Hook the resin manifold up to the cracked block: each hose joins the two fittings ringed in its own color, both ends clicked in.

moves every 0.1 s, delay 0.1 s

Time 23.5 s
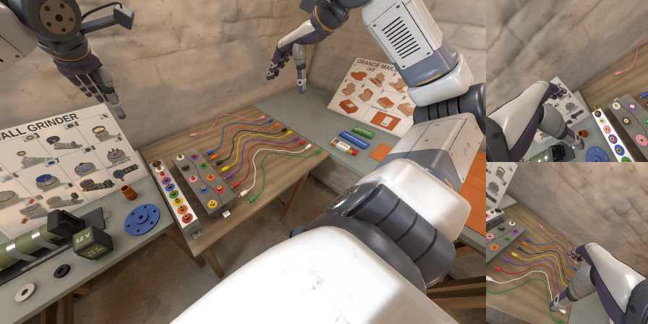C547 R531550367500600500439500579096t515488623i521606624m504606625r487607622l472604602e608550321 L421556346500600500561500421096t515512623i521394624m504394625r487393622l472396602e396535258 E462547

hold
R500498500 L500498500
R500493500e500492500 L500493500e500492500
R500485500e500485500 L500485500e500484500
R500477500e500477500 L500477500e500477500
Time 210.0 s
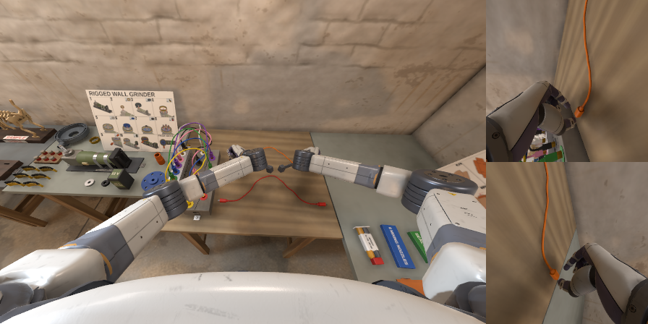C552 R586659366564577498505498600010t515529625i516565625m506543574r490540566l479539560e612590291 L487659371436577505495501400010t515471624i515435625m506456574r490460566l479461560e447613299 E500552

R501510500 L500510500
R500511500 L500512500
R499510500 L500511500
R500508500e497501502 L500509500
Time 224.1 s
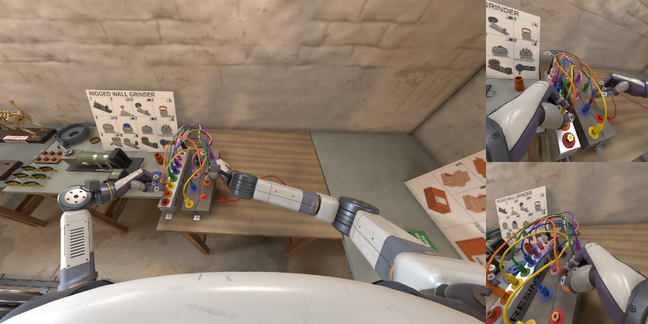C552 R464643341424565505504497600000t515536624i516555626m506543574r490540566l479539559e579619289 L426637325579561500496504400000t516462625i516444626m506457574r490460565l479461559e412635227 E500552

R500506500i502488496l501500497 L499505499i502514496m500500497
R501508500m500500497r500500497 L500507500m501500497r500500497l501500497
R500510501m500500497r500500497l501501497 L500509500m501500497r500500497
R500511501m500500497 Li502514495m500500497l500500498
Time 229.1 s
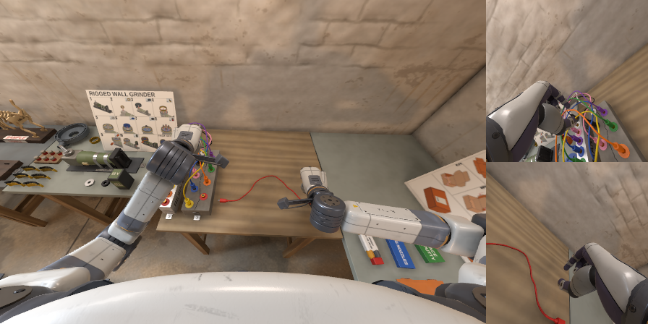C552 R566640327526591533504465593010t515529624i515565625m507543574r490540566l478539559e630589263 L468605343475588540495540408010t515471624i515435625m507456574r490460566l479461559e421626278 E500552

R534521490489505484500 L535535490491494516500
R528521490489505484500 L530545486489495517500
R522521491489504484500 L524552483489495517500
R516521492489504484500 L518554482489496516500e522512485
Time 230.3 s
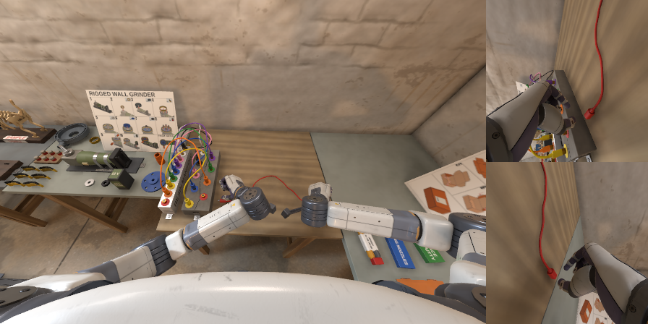C552 R582658320564576499504497600010t515529624i515565625m507543574r490540566l478539559e625596268 L483656325436577504496502400010t515471624i515435625m507456574r490460566l479461559e439636265 E500552

L500508497
R500501500 L500504499
hold
L500501500
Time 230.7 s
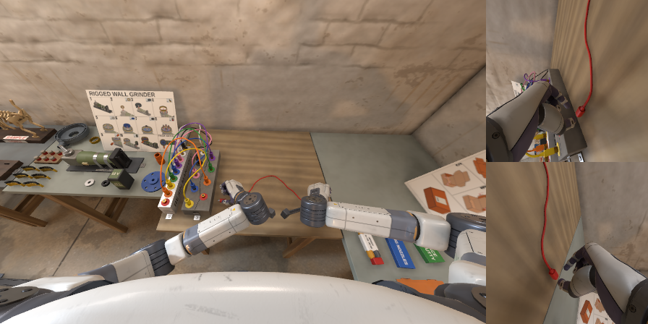C552 R582659320564576499504497600010t515529624i515565625m507543574r490540566l478539559e625597268 L483658324436576504495502400010t515471624i515435625m507456574r490460566l479461559e438636264 E500552

hold
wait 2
R500502500 L500501500
R500504501 L501503500
R499507501 L501507500500501500500
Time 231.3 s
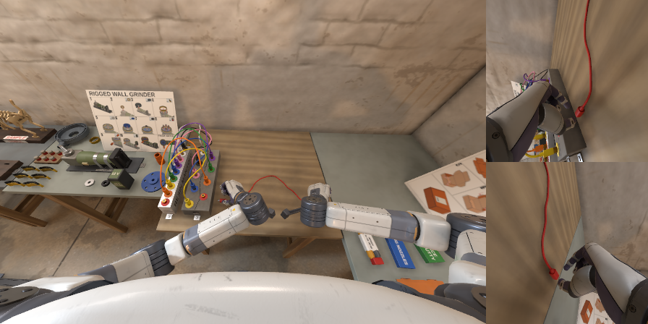C552 R582660320564576499504497600010t515529624i515565625m507543574r490540566l478539559e625597268 L483659324436576504495502400010t515471624i515435625m507456574r490460566l479461559e439636264 E500552

R499508500 L501509500
R500510500e498501503 L500511500
R500510500 L500511500
R500510500 L500510500
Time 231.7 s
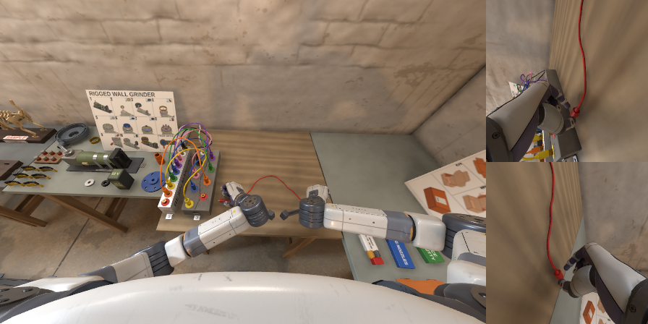C552 R582663320565576499504497600010t515529624i515565625m507543574r490540566l478539559e624598269 L483664324436576505495502400010t515471624i515435625m507456574r490460566l479461559e438637263 E500552

R500509499 L500508500
R500506500 L500505500
L500503500
Le498499503
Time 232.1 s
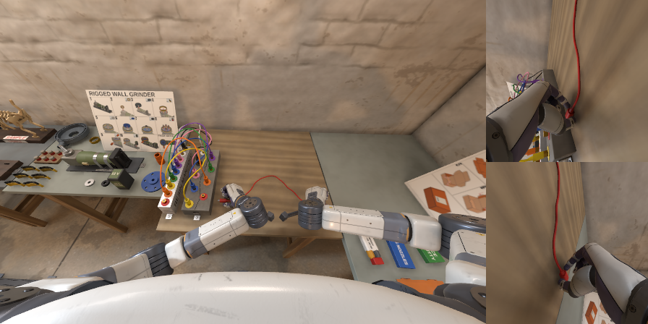C552 R582665320564576499504497600010t515529624i515565625m507543574r490540566l478539559e623599269 L483666324436576505494502400010t515471624i515435625m507456574r490460566l479461559e438637262 E500552

R500500500
hold
Rt500504500i500496500 Lt500496500i500505500
hold
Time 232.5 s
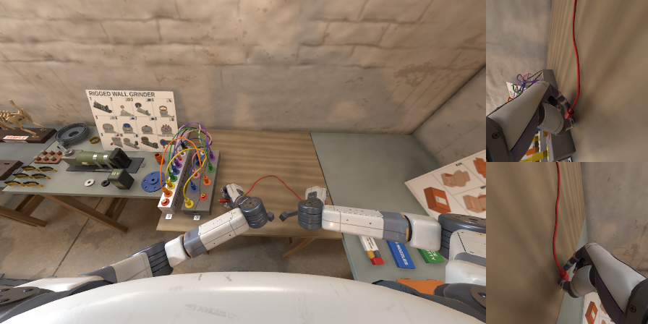C552 R582665320564577499504497600009t515529624i515564625m507543574r490540566l478539559e623599269 L483665324436576505494502400009t515470624i515436625m507456574r490460566l479461559e438637263 E500552

Rt500504500i500496500 Lt500495500i500505500
Rt500504500i501495500 Lt500496500i500505500
Rt500504500 Lt501498499i501503499
Rt500501499i500498499 Lt501492497i501508497m500500498r500500498l500500499
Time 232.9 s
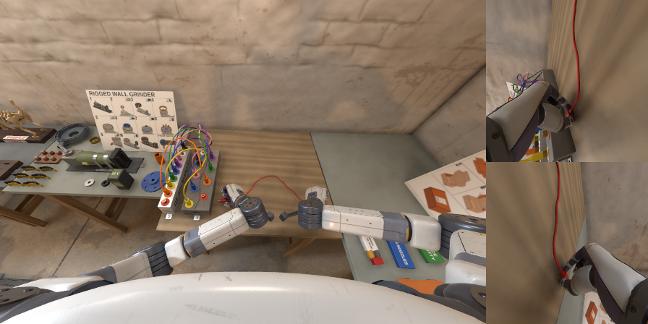C552 R582665320564577499504497600003t515533625i516560626m507543575r490540566l478539559e623599269 L483665324436576505494502400004t515467624i516440626m507456574r490460566l479461559e438637263 E500552

Rt501506498i501493498m500500498r500500498l501500499 Lt502487496i502513495m500500497r500500497l500500497
Rt501512496i502488496m500500497r500500497l501500497 Lt501486495i502513495l501500497
Rt501514495i502487495 Lm500500497r500500497
Rt501515495i502487495m500500497r500500497 Lm500500497r500500497l501499498
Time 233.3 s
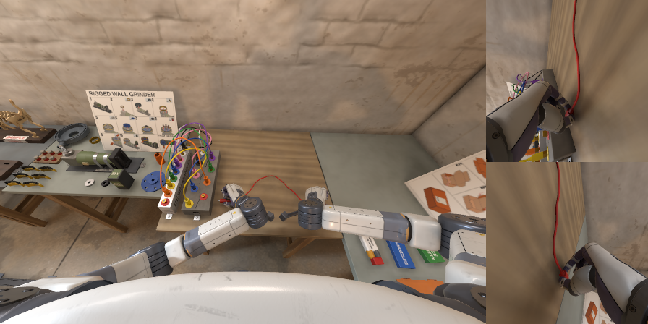C552 R582665320564577499504497600002t515534624i516559625m507543572r490540564l479539557e623599269 L483666324436576505494502400002t515466624i516441625m507456571r490460563l479461556e438637263 E500552

Rt501514496m500500497r500500497l501500498 Lm500500497l500500498
Rm500500497l501501498 Lt502487496m500500497r500500497l500500498
Rm500500497r500500497l500500498 Lm500500497r500500497l500500498
Rt502514496m500500497r500500497l500500498
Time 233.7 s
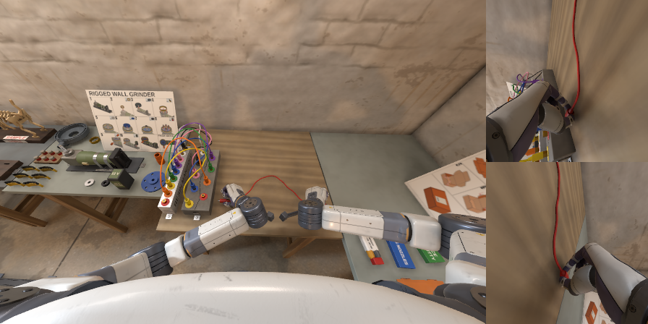C552 R582665320564577499504497600002t515534624i516559625m507543568r490540560l479540555e623599269 L483666324436576505494502400003t515466624i516441625m507456567r490460559l479460554e438637263 E500552

R500495500t502517494i503484494m500500497l500500498 L500495500501500499500t502483495i503516494m500500497r500499498l500499498
R500485501500500502500t502518494i503483494m500500497r500501497l500501498 L499485501503500498500t502483494m500500497r500499498l500499498
R500472504500500504500m500500497l500501498 L499472505504500496500i503517494
R501460508500500508500 L499460511505500493500t502483494m500499498r499499499l500499499
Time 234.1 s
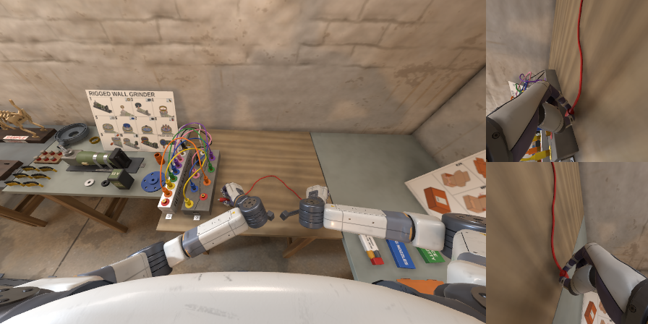C552 R582658321562579499504497600001t515535624i516559625m507544565r491541557l479541552e625596268 L483658326439579508495506400002t515465624i516441625m507455564r490459557l478459552e437636264 E500552

R501453511500500512500i503482493m500501498r499501499l500501499 L498453516505501489500
R499447514500500515500 L496448520505501485500e493493516
R493446515500500517500e516467495 L493446523504502483500r500498499e492492517
R487444516501500518500r500502499e512470499 L490445524504502482500e493491517
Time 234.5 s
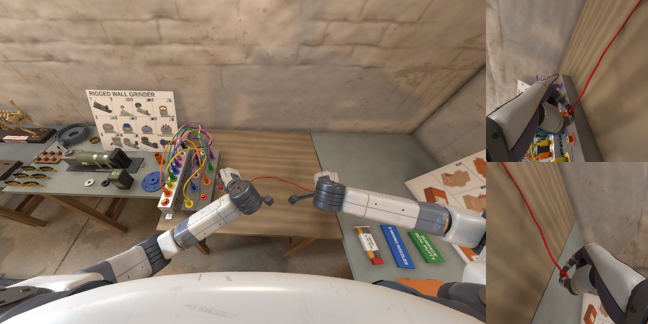C552 R580638326544590500505498600002t515535624i517559626m507545563r490541556l478541551e631585266 L482638334457589514495513401003t515465624i516441625m507454563r490458556l478458551e434634269 E500552

R480446514501500518500 L486447522504502482500e493492515
R475449510500500517500 L484449519504502483500e493492514
R470453507500500517500 L482452516504503484500e492493512
R464455504500500517500 L479455511503503484500e491493509
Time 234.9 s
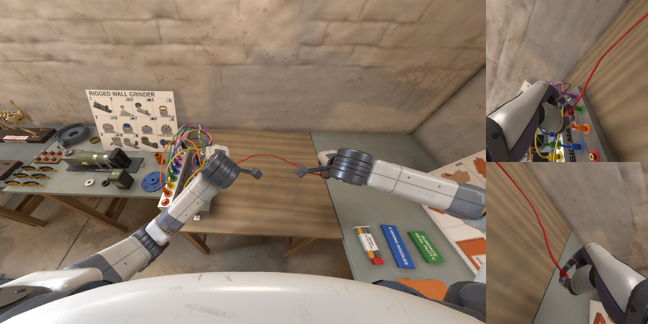C552 R570620330524597501505498600002t515535624i517559626m507545563r490543556l478541551e633577268 L477620341476595519495519402003t515465624i516441625m507454563r490457556l478458551e432631275 E500552

R458463502500500516500 L476463505502503484500
R452469501501500516500 L473469501501503484500
R448478500501500517500t503517494 L471478498500503484500
R446487498500499517500 L470487496499503484500
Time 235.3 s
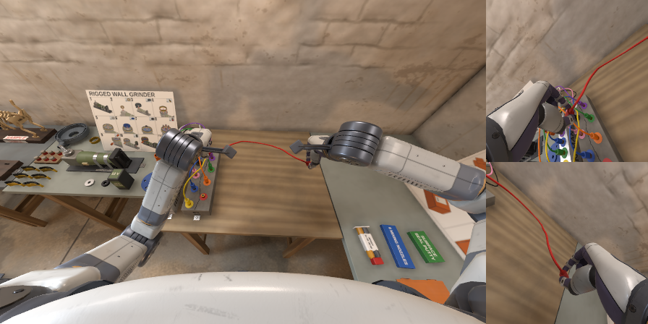C552 R549607330499600502506498600002t515535624i517559626m507545563r490543556l478541551e627579279 L467607342502598521495521402003t515465624i516441625m507454563r490457556l478458551e428630275 E500552

R445494496500499517500 L470494496499504484500
R444498494500500518500e473518524 L469498496499504483500
R445500492501500518500e472520520 L469500496499503483500
R444501491501500517500e469522520 L469501496499503483500
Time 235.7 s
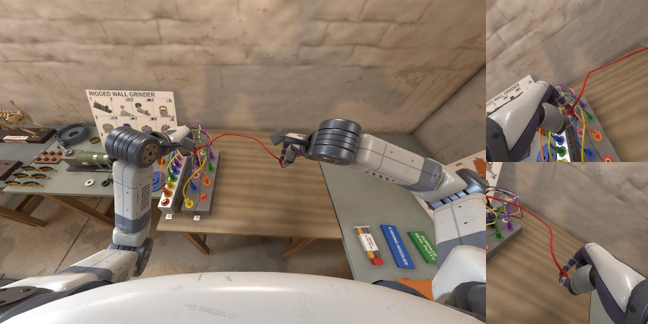C552 R528606329478597502505499600002t516535624i517559626m507545563r490543556l478541551e616586289 L457606340522596519495521402003t515465624i516441625m507454563r490457556l478458551e422633266 E500552

R444501491501500517500e467525518 L470501496499503483500
R444501492500500518500e466526514 L470501496499503483500
R445502492500500518500e465526511 L470501496499503483500
R445502492500500517500e463526509 L470502495499504483500
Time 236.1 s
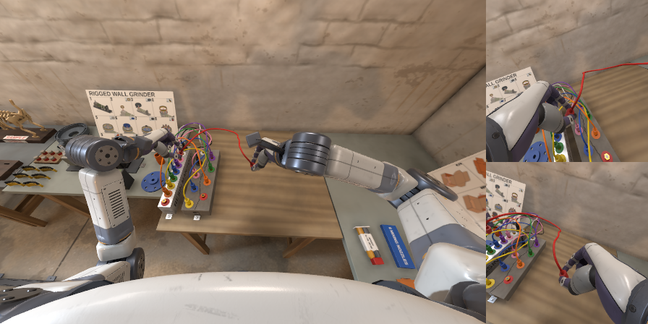C552 R502606325453588503505500600002t516535624i517559626m507545563r490543556l478541551e602596295 L444606338548587516496520402003t515465624i516441625m507454563r490457556l478458551e420635258 E500552

R444504493501500517500e463527505 L470503493498504483500
R443507495501500518500e463530499 L469506489497503483500
R446515497501500518500e468532491 L471513484495503483500
R449524498501500518500t504517494e473535483 L473521479494503483500
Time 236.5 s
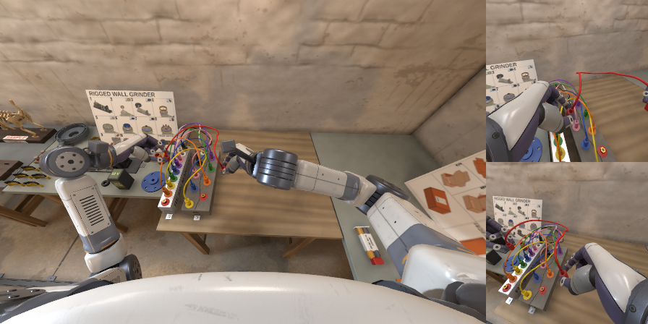C552 R482608323435576503505500600002t516535624i517559626m507545563r490543556l478541551e587608296 L434608334565575511496517402003t515465624i516441625m507454563r490457556l478458551e420636252 E500552

R456534500501500515500e478534478 L476529475493502486500
R462542500500500511500e481530477 L480536472493501490500t503483494
R472547501500500507500e487525478 L486540471493501494500
R483548501e494519480 L492541472493501497500e502502461
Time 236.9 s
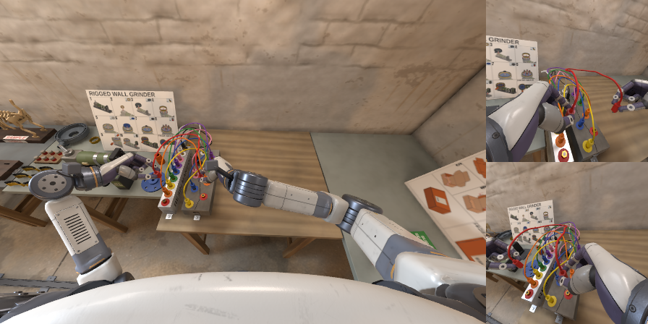C552 R465623323424565503505501600002t517535624i517559626m507545563r490543556l478541551e579620288 L426621323576565503496509400003t515465624i516441625m507454563r490457556l478458551e422638240 E500552

R493544501e499515482 L496537477493500500500e495499461
R498537500e502510485 L499531484494500501500
R501529500 L500524491496500501500
R501521500 L500518496
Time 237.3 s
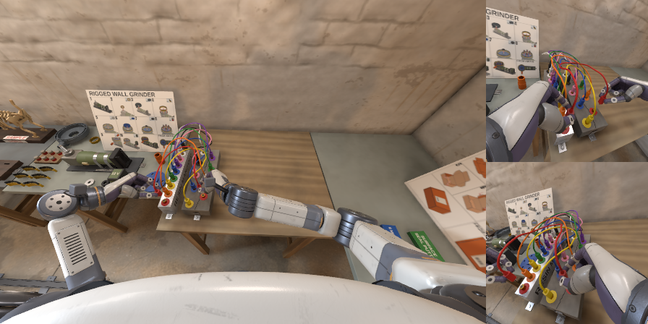C552 R463638323423564503505501600002t517535624i517559625m507545563r490543556l478541551e579624282 L425634316576564497496501400003t515466624i516441625m507454563r490457556l478458551e422638229 E500552

R501513501 L500512499
R500506500 L500506500
R500503500
hold
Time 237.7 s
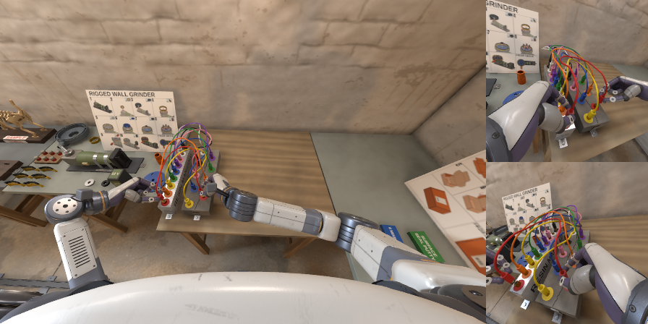C552 R463642323423564503505501600002t517535624i517559626m507545563r490543556l478541551e579625280 L425637316576565497496501400003t515466624i516441625m507454563r490457556l478458551e423638227 E500552

hold
Rt501517494
hold
R500500500501500499500t501518493i502481492 L500500500t503482494i503519492
R500502500504500497500t501519493i502480492 L500503500502500498500t503481493i503520491e499500496
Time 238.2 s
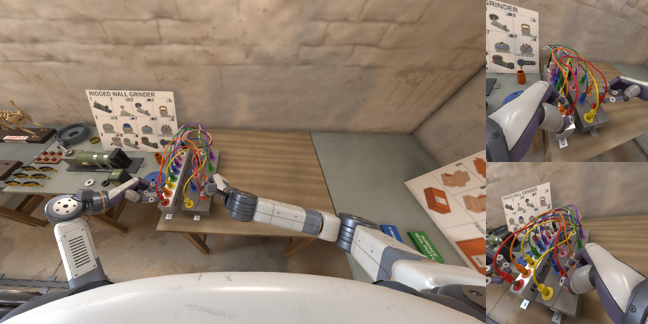C552 R463642323423564503505501600002t517535624i517559625m507545563r490543556l478541551e579625280 L425637316576565497496501400003t515466624i516441625m507454563r490457556l478458551e423638227 E500552

R500504500506499495500 L500505500503500497500e499499492
R500506499 L500506499503500497500e497498491
R500505500 L500504500e495497492
R500505500 L500505500
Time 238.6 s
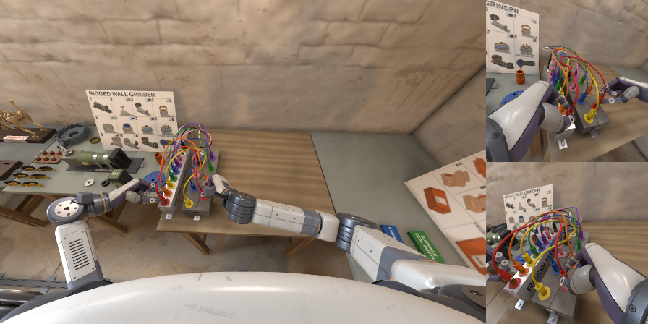C552 R463644323427568506504495600002t517535624i516559625m507545563r490543556l478541551e579626280 L425639316578562499496504400003t516466624i516442625m507454563r490457556l478458551e422638224 E500552

R501504500 L500505500
R500504500 L500504500
R500504500 L500503500
hold
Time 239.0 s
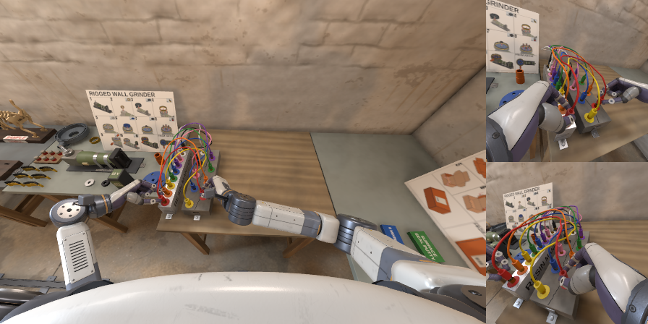C552 R463645324426567507504495600002t517535624i516559625m507545563r490543556l478541551e579626279 L425640316578562499496504400003t516466624i516442625m507454563r490457556l478458551e421638224 E500552

hold
hold
hold
hold
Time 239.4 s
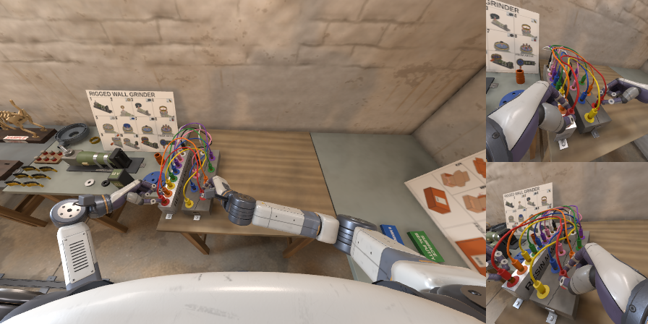C552 R463645324426567507504495600002t517535624i516559625m507545563r490543556l478541551e579626279 L425640316578562500496504400003t516466624i516442625m507454563r490457556l478458551e421638224 E500552

Rt500519493i504479491
hold
hold
hold
hold
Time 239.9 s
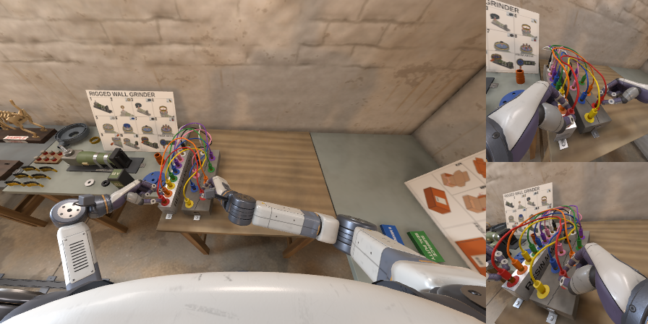C552 R463645324426567507504495600002t517535624i516559625m507545563r490543556l478541551e579626279 L425640316578562500496504400003t516466624i516442625m507454563r490457556l478458551e421638224 E500552

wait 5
Rt499519493 Lt501480493
hold
hold
L500502500
